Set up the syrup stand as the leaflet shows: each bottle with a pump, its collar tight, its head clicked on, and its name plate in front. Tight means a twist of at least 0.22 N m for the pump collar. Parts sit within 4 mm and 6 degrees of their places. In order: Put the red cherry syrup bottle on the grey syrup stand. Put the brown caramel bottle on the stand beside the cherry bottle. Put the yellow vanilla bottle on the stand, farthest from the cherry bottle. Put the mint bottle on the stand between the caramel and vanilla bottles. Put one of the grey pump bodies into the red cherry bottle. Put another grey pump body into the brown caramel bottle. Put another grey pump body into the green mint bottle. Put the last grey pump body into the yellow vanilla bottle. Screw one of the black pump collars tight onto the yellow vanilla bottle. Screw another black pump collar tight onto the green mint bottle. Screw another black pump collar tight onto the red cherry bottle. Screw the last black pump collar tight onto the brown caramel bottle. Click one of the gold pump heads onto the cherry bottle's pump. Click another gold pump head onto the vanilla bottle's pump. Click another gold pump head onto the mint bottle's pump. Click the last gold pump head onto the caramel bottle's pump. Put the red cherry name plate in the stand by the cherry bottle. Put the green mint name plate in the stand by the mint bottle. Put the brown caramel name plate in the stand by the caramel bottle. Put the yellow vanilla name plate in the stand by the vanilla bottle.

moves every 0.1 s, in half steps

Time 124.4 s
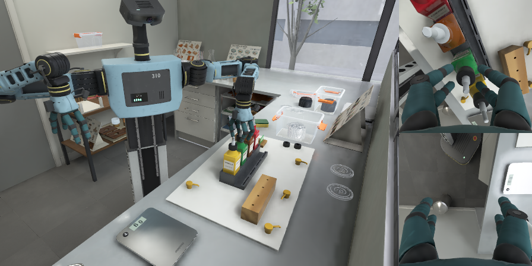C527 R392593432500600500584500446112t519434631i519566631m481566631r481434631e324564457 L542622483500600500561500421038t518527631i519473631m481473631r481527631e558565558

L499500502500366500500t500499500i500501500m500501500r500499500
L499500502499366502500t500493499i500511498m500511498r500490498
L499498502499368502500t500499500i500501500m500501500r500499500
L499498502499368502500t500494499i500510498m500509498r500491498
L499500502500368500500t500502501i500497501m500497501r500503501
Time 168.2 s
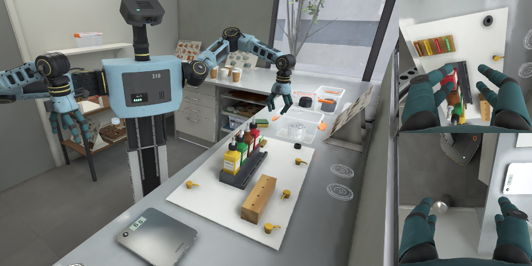C527 R392593432500600500584500446112t519434631i519566631m481566631r481434631e324564457 L594608526499600499582501442042t518529631i519471631m481471631r481529631e538535575

L583510523501382498500
L583510523501382498500
L581508523501382498500
L579510522501382498500
L575514521502382499500
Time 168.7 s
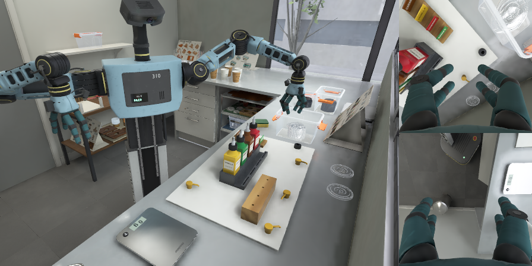C527 R392593432500600500584500446112t519434631i519566631m481566631r481434631e324564457 L613611530499600499595501531042t518529631i519471631m481471631r481529631e546537567

L571520520502382499500
L564526518501382498500
L553534517501382498500e531542469
L544542514501382498500e528544475
L536550512501382498500
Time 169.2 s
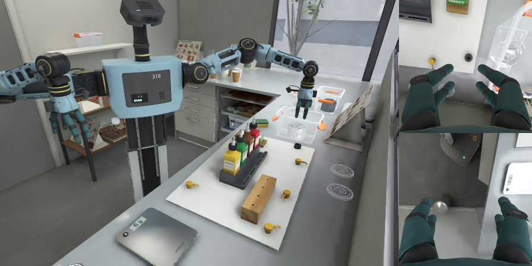C527 R392593432500600500584500446112t519434631i519566631m481566631r481434631e324564457 L625617534499600499542501591042t518529631i519471631m481471631r481529631e555546559

L528558510501382498500
L521564506501386498500
L512570503501404498500
L503572503501426498500
L499580502501456498500
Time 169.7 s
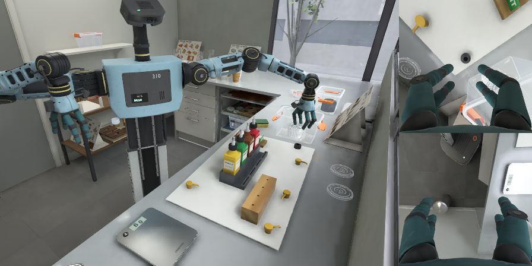C527 R392593432500600500584500446112t519434631i519566631m481566631r481434631e324564457 L630633535500600500460500591042t518529631i519471631m481471631r481529631e559555555

L499586502
L498592501
L499590502
L498578499
L498560499
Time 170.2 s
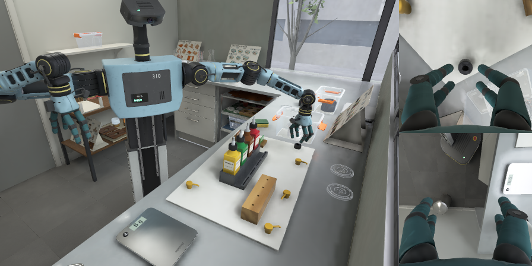C527 R392593432500600500584500446112t519434631i519566631m481566631r481434631e324564457 L630651535500600500455500589042t518529631i519471631m481471631r481529631e560571554

L498536499
hold
hold
hold
L498498501500500500500
hold
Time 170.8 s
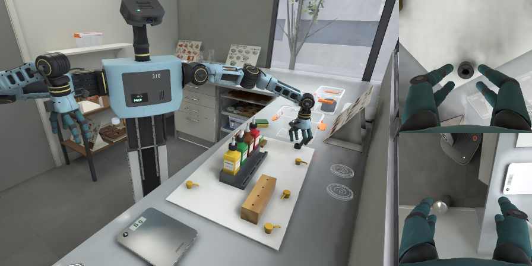C527 R392593432500600500584500446112t519434631i519566631m481566631r481434631e324564457 L630656535500600500455500590042t518529631i519471631m481471631r481529631e560576553

hold
L498510501t500495500i500505500m500505500r500495500
L498522501
L498530501t500495500i500505500m500505500r500495500
L499530502t500497499i500505499m500505499r500495499
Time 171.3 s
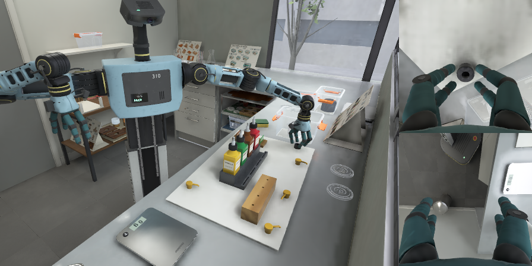C527 R392593432500600500584500446112t519434631i519566631m481566631r481434631e324564457 L630659535500600500455500590033t518525631i519475631m481475631r481525631e559580552

L499520502t500490497i500515496m500515496r500485496
L498508501t500496499i500505499m500505499r500495499
Lt500492498i500511497m500511497r500489497
Lt500503502i500496502m500497502r500504502
Lt500492498i500513496m500513496r500487496
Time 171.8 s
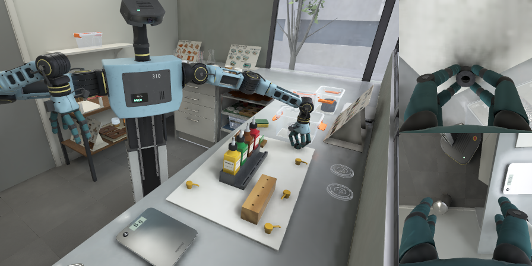C527 R392593432500600500584500446112t519434631i519566631m481566631r481434631e324564457 L630662535500600500456500590018t518518630i519484630m481484629r481516630e559582551

Lt500482492i500529485m500528485r500472485
Lt500473485i500539473m500539473r500461473
Li500537474m500534475r500464474
Lt500477487i500536475m500532477r500465476
Lt499478488
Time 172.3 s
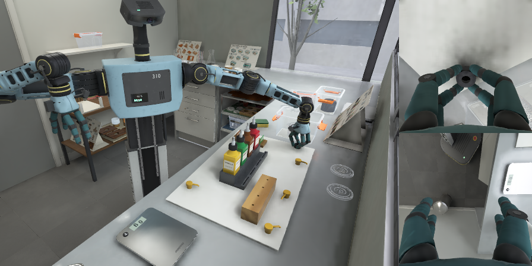C527 R392593432500600500584500446112t519434631i519566631m481566631r481434631e324564457 L630662535500600500455500590011t520514628i519487629m481490628r481512628e559582551

Lt499478489
hold
hold
L498476501
L498448501
L496416501500506500500
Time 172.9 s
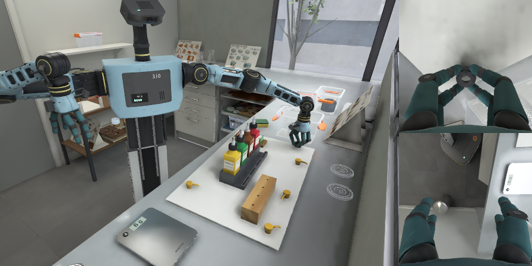C527 R392593432500600500584500446112t519434631i519566631m481566631r481434631e324564457 L630659535500600500455500589010t520513628i519487629m481490628r481511628e559579552

L487394494500516500500
L464378482499528502500e491340504
L437374472499534502500
L408386466499534502500
L384406461499534502500
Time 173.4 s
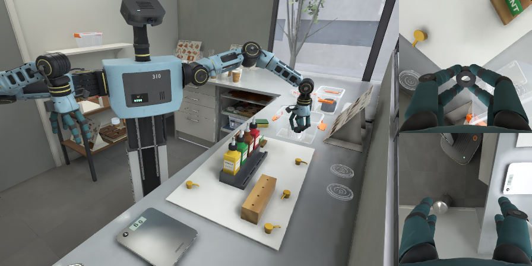C527 R392593432500600500584500446112t519434631i519566631m481566631r481434631e324564457 L622634530501600500474500597010t520513628i519487629m481490628r481511628e556546554

L369424455499534504500
L365436450499532504500
L364440445499532504500
L364442443499532504500e434434519
L365442441499534504500e443464542
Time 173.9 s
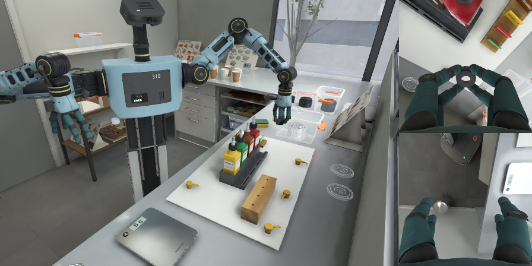C527 R392593432500600500584500446112t519434631i519566631m481566631r481434631e324564456 L593619518501600500499500600010t520513628i519487629m481490628r481511628e541522557

L365442441499534504500e455496564
L366442444499534504500t498479489i501536474m501531478r501466476e471524575
L368442446499532502500e484536566
L377448449499532502500i501536474m501531478r501466476e497536547
L393460453499528502500i501536474m501531478r501466476e504524524
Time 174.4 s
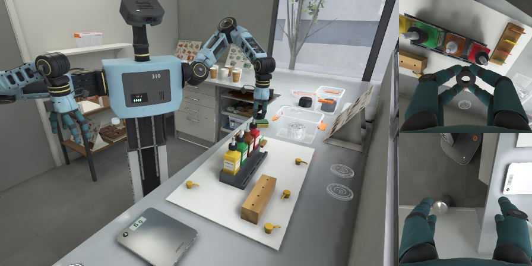C527 R392593432500600500584500446112t519434631i519566631m481566631r481434631e324564456 L566608506501600500521500598010t520513628i519487629m481490628r481511628e533525570

L424492466499522502500i501536474m501531478r501466476
L457520482499516502500i501536474m501531478r501466476
L481526493i501536474m501531478r501466476
Li501536474m501531478r501466477
Lt498480490i501536474m501531478r501466477
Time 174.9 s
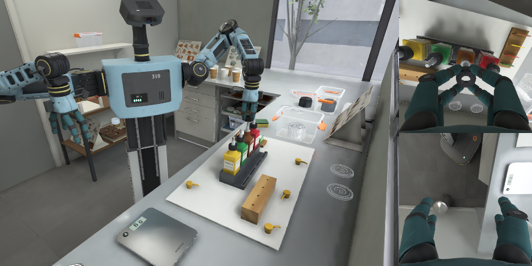C527 R392593432500600500584500446112t519434631i519566631m481566631r481434631e324564457 L553608500500600500534500594010t520513628i519487629m481490628r481511628e535526570

Li501536474m502531478r501466477
Li501536474m502531479r502466477
L500502500i502536473m502531478r502466476
L500514500i502536473m502531478r502466476
L500528500499502502500i502536473m502531478r502466476
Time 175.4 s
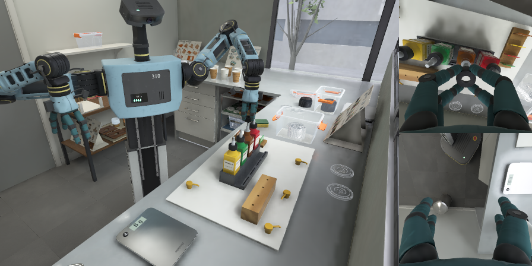C527 R392593432500600500584500446112t519434631i519566631m481566631r481434631e324564457 L553608500500600500534500594010t519514628i519487629m481490628r481511628e536527570

L499542502i502536474m502531479r502466477
L499548502i502536474m502531479r502466477
L499544502i502536474m502531479r502466477
L498540501i502536473m502531478r502466476
L498532501i502536473m502531478r502466476
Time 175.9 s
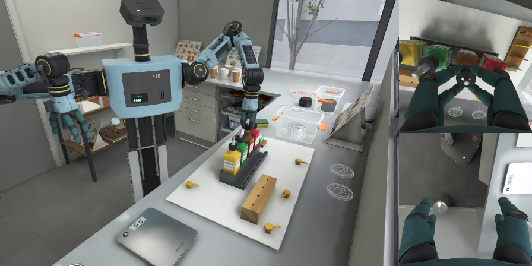C527 R392593432500600500584500446112t519434631i519566631m481566631r481434631e324564457 L553619500499600500535501594010t519514628i519487629m481490628r481511628e540528567

L499526502i502536473m502531478r502466476
Li502536473m502531478r502466476
L499506502i502536473m502531478r502466476
Li502536473m502531478r502466476
Li502536473m502531478r502466476
Li502536473m502531478r502466476
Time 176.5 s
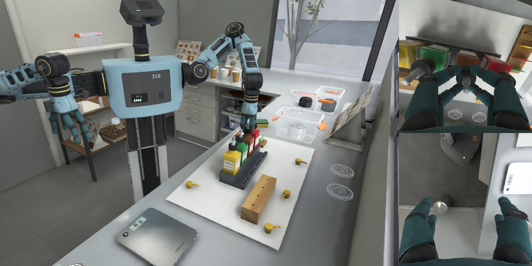C527 R392593432500600500584500446112t519434631i519566631m481566631r481434631e324564457 L553622500499600500535501594010t519514628i519487629m481490628r481511628e541529566

Li502536473m502531478r502466476
Li502536473m502531478r502466476
Li502536473m502531478r502466476
L501500504i502536473m502531478r502466476
Li502536473m502531478r502466476
Li502536473m502531478r502466476
Li502536473m502531478r502466476
L499498502i502536473m503531479r502466476
Li502536473m503531479r502466476
L499500502501524498500i502536473m503531479r503466476
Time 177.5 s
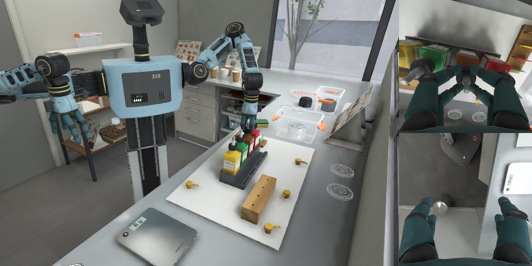C527 R392593432500600500584500446112t519434631i519566631m481566631r481434631e324564457 L553622500499600500535501594010t519514628i519487629m481490628r481511628e541529566

L499500502501566498500i502536473m503531479r503466476
L497500503500602500500i502536473m503531479r503466476
L499500504500620500500i503536473m503531479r503466476
L499502504500626500500i503536473m503531479r503466476
L499504502498628499500i503536473m503531479r503466476
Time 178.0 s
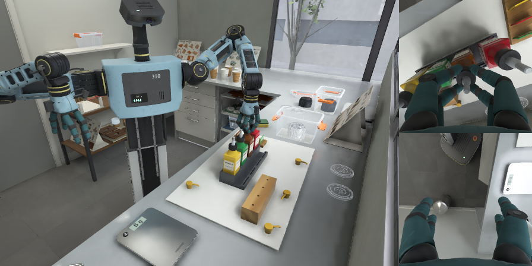C527 R392593432500600500584500446112t519434631i519566631m481566631r481434631e324564457 L553623500499600500588501547010t519514628i519487628m481490628r481512628e543532568

L499502504498628499500i503536473m503531479r503466476
L499502504500626500500i503536473m503531479r503466476
L499504504501626498500i503536473m503531479r503466476
L501502502501628498500i503536473m503531479r503466476
L501502502498628499500i503536473m503531479r503466476
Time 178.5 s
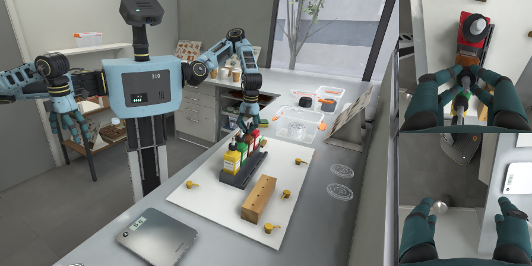C527 R391593432500600500584500446112t519434631i519566631m481566631r481434631e324564457 L553623501500600500588500452010t519514628i519487628m481490628r481511628e544536570

L501502502498628499500i503536473m503531479r503466476
L501502504498628499500i503536473m503531479r503466476
L501502504501628498500i503536473m503531479r503466476
L501502502501626498500i503536473m503531479r503466476
L502502501500626500500i503536473m503531479r503466476
